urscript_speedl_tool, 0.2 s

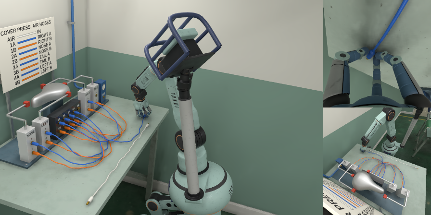R -37 905 1699, 10 93 36, -99 5 15, 13, tips 0 -30 146, 3 2 146, -9 4 148. Base. Camera 919, 4 44 90, 100 -10 0

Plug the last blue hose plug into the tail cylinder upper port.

speedl(in_tool([0.000, 0.000, 0.000, 0.00, 0.00, 0.00]), a=5)
rq_move(255)
set_thumb([0.000, 0.017, 0.000])
set_index([0.000, 0.000, 0.000])
set_middle([0.000, 0.000, 0.000])
set_base([0.000, 0.000, 0.00])
